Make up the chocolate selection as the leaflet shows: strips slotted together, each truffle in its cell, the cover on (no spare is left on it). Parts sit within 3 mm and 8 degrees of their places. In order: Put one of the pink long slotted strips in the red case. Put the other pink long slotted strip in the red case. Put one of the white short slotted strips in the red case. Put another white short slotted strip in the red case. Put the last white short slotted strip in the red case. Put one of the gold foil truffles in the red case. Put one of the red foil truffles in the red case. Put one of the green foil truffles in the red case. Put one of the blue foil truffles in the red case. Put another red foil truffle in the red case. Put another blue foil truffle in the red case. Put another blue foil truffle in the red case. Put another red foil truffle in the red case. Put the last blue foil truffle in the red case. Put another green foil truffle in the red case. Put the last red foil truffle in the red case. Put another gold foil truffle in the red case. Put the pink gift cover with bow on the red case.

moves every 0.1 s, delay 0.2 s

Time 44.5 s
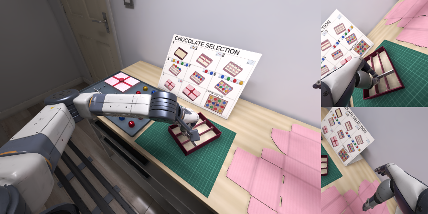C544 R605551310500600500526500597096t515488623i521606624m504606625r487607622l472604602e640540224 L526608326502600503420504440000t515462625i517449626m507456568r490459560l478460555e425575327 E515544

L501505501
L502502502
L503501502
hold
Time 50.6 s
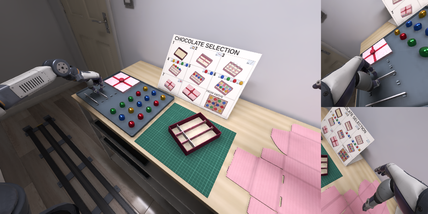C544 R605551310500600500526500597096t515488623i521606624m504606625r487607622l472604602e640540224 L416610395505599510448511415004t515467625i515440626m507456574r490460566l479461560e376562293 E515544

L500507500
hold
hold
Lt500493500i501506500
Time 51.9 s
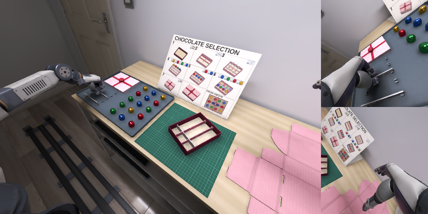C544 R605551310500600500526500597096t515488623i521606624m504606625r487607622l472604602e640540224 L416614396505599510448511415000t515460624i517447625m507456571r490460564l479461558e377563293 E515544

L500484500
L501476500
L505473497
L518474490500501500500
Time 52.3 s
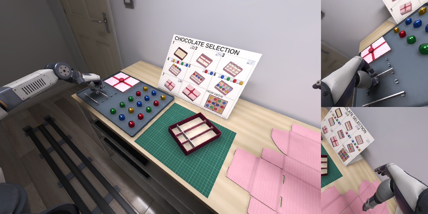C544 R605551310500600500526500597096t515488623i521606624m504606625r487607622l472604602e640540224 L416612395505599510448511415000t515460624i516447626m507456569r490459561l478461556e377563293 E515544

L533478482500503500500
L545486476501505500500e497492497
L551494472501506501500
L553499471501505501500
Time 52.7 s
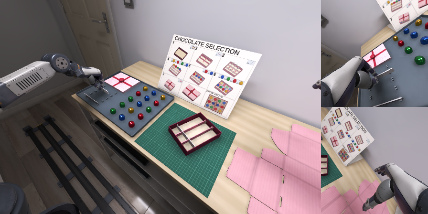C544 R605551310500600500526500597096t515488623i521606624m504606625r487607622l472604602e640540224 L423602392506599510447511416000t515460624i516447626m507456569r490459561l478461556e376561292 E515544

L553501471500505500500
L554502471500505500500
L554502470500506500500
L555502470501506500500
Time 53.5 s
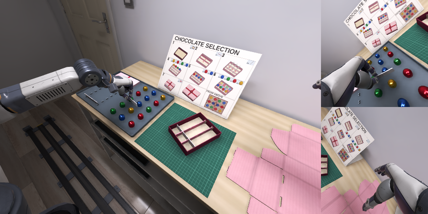C544 R605551310500600500526500597096t515488623i521606624m504606625r487607622l472604602e640540224 L465601369505599512434512426000t515460624i516447626m507456569r490459561l478461556e379562298 E515544

L554502471501506500500
L554502471501505500500
L554502470501505501500
L553501471501505501500
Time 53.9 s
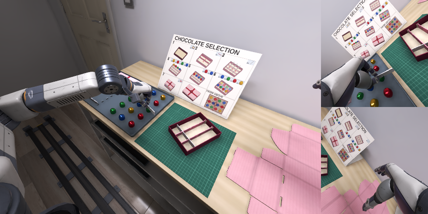C544 R605551310500600500526500597096t515488623i521606624m504606625r487607622l472604602e640540224 L487601357505599512429512431000t515460624i516447626m507456569r490459561l478461556e389565308 E515544

L554501471501506501500
L554502470501506501500
L554502470501505501500e552506524
L551501472501505501500
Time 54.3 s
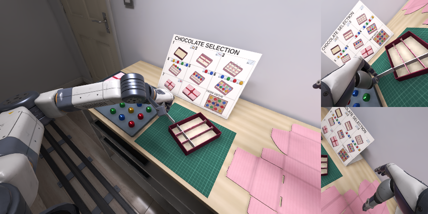C544 R605551310500600500526500597096t515488623i521606624m504606625r487607622l472604602e640540224 L508602346505599513424512436000t515460624i516447626m507456569r490459561l478461556e405571319 E515544

L548501474501505500500
L537501479500504500500
L525501486
L512500493500501500500
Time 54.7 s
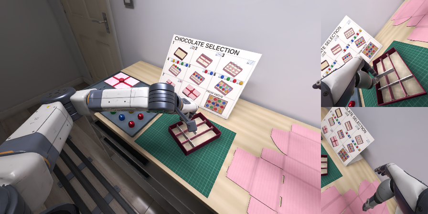C544 R605552310500600500526500597096t515488623i521606624m504606625r487607622l472604602e640540224 L529603335505599514419512442000t515460624i516447626m507456569r490459561l478461556e426573327 E515544

hold
L500500500
hold
hold
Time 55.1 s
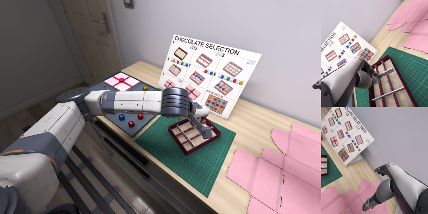C544 R605551310500600500526500597096t515488623i521606624m504606625r487607622l472604602e640540224 L536603331505599514418512444000t515460624i516447626m507456569r490459561l478461556e433574329 E515544

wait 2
L499505501
L499509502
L499510501
L500506499
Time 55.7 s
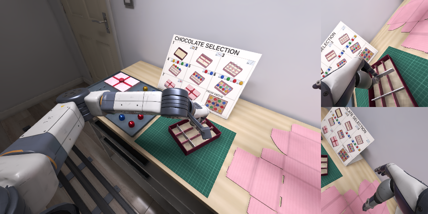C544 R605551310500600500526500597096t515488623i521606624m504606625r487607622l472604602e640540224 L535604331505599514418512444000t515460624i516447626m507456569r490459561l478461556e433575329 E515544

L500505498498500499500
L500504499495500498500
L499505502494500497500
L499505502495500497500
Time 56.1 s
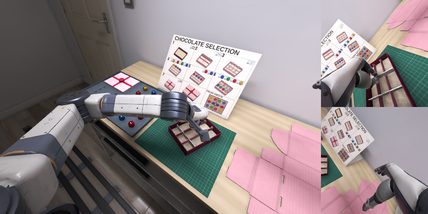C544 R605551310500600500526500597096t515488623i521606624m504606625r487607622l472604602e640540224 L535607331506599512418512444000t515460624i516447626m507456569r490459561l478461556e432577328 E515544

L499508501497500498500
L498509500
L498510499
L499508499
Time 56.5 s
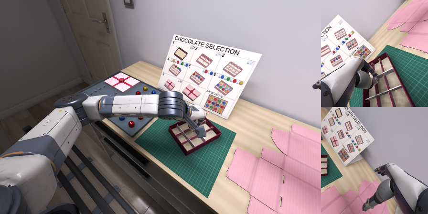C544 R605551310500600500526500597096t515488623i521606624m504606625r487607622l472604602e640540224 L535609331509599507419511443000t515460624i516447626m507456569r490459561l478461556e430579327 E515544

L501505500
L502502502
L503501502
L503501502
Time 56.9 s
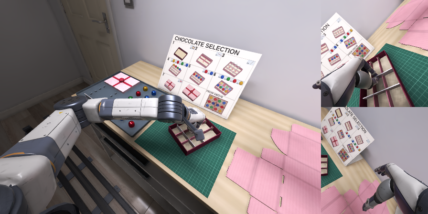C544 R605551310500600500526500597096t515488623i521606624m504606625r487607622l472604602e640540224 L535612331509599507419511443000t515460624i516447626m507456569r490459561l478461556e429581326 E515544

L501502501
L499503500t502496499l501499499
L498504499e497498500
L499504499
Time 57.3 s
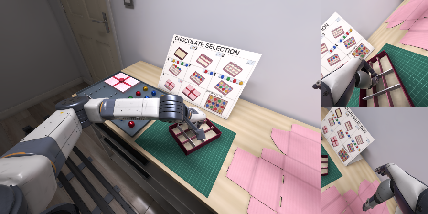C544 R605551310500600500526500597096t515488623i521606624m504606625r487607622l472604602e640540224 L535613331509599507419511443000t515460624i516447626m507456569r490459561l478460556e429581326 E515544

hold
hold
hold
hold
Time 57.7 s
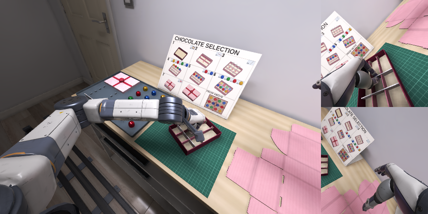C544 R605552310500600500526500597096t515488623i521606624m504606625r487607622l472604602e640540224 L535614331509599507419511443000t516460625i516447626m507456569r490459561l479460555e429581326 E515544

hold
Lt500498499i500502499
Lt501500500i500501500
Lt500502500i500498500
Lt500504500i499496500
Lt500507500i499493500m500500502r500500501l500500501
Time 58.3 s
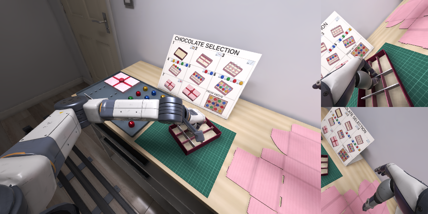C544 R605552310500600500526500597096t515488623i521606624m504606625r487607622l472604602e640540224 L535614331509599507419511443000t516461625i516446626m507456569r490459561l479460555e429581326 E515544

Lt499505500i499494500m500501503r500500502l500500502
L500501500m500501504
Li500499500r500500502l500500502
L500494500m500500502r500500502l500500502
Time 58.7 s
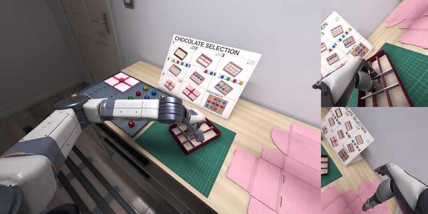C544 R605552310500600500526500597096t515488623i521606624m504606625r487607622l472604602e640540224 L535614331509599507419511443004t515467625i516440626m507456571r490459562l479460556e429581326 E515544

L500482500
L493473502m499500501r500500502
L482469507500499500500l500501501
L467474514500497500500r500501501
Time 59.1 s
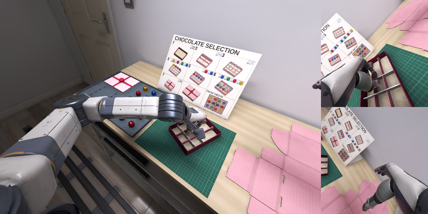C544 R605552310500600500526500597096t515488623i521606624m504606625r487607622l472604602e640540224 L535610331509599507419511443004t515467625i516440626m507457573r490459564l478460558e429579326 E515544

L456483519500496500500
L449493522499495500500
L447499523499495500500e448490478
L445502523500495500500e449488474
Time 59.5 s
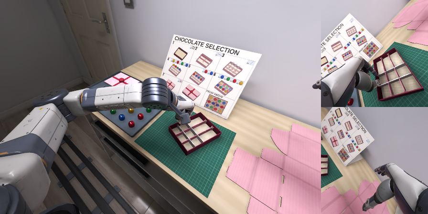C544 R605552310500600500526500597096t515488623i521606624m504606625r487607622l472604602e640540224 L521601337509599507421511440004t515467625i516440626m506457574r490460566l478461559e419573325 E515544

L446503522500495501500
L446503522500495501500
L446502523500495500500
L446503523500495500500
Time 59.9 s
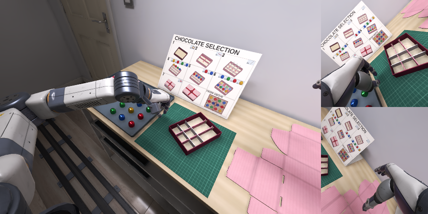C544 R605551310500600500526500597096t515488623i521606624m504606625r487607622l472604602e640540224 L500601346508599507425511434004t515467625i516440626m506457574r490460566l478461559e398569315 E515544

L447503522500495500500
L447502523500495500500
L446502523500495500500
L447502523500495500500
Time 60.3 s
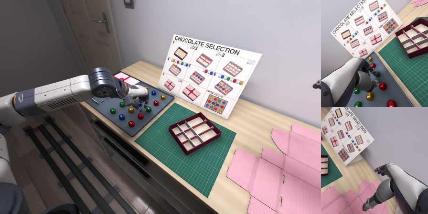C544 R605551310500600500526500597096t515488623i521606624m504606625r487607622l472604602e640540224 L475602356508599508431511429004t515467625i516440626m506457574r490460566l478461559e380564299 E515544

L447503522500495500500
L446503523500495501500
L446502522500495501500
L445503523500495500500
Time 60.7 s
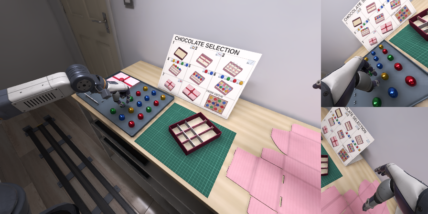C544 R605551310500600500526500597096t515488623i521606624m504606625r487607622l472604602e640540224 L456603364507599508435511425004t515467625i516440626m506457574r490460566l478461559e374560290 E515544

L446503522500495500500
L446503523500495500500
L447502522500495500500
L448502522501495500500
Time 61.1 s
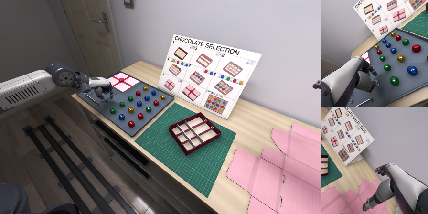C544 R605551310500600500526500597096t515488623i521606624m504606625r487607622l472604602e640540224 L435604373506599509440511420004t515467625i516440626m506457574r490460566l478461559e370557283 E515544

L450502521501495500500
L457502518500496500500
L469502513500497501500
L482501508
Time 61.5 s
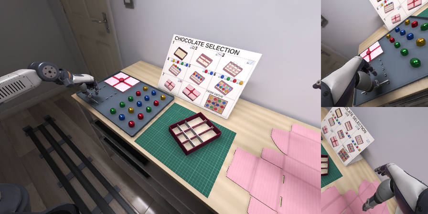C544 R605551310500600500526500597096t515488623i521606624m504606625r487607622l472604602e640540224 L414605382506599510446511417004t515467625i516440626m506457574r490460566l478461559e369556281 E515544

L493500503
hold
hold
hold
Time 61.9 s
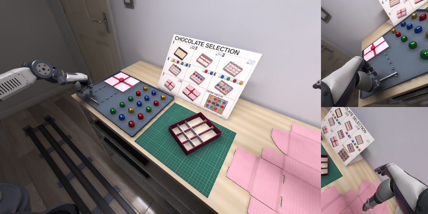C544 R605551310500600500526500597096t515488623i521606624m504606625r487607622l472604602e640540224 L407605384505599510447511416004t515467625i516440626m506457574r490460566l478461559e370557282 E515544

hold
L500506500500499499500
L501512499
L501516499
L500516499
L500515500
